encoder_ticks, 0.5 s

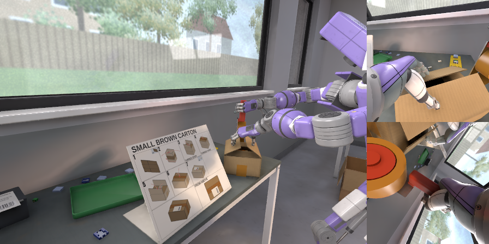R joints 143 106 -126 121 -11 -14 0, 515 -459 286, 83 -55 -11, 55 83 -8, 0, tips 35 65 101, 20 39 70, 6 37 67, -10 35 62. L joints 102 7 -94 92 32 -51 99, 513 -213 147, -3 -50 -86, -97 22 -10, 77, tips 16 5 124, 21 -87 126, 5 -88 125, -13 -94 122. Torso joints 405. Base. Camera 816 808 477, 1 -98 -22, -100 -1 2
3670,3254,609,3425,1927,1884,2050,0,35,65,101,20,39,70,6,37,67,-10,35,62,3213,2132,984,3094,2414,1464,3174,77,16,5,124,21,-87,126,5,-88,125,-13,-94,122,405,0,0,2048

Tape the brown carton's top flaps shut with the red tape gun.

3658,3239,616,3437,1935,1861,2046,0,35,69,99,19,44,52,5,46,61,-11,42,45,3184,2128,977,3068,2392,1486,3172,62,15,-5,125,21,-80,125,4,-83,125,-12,-91,121,405,0,0,2048
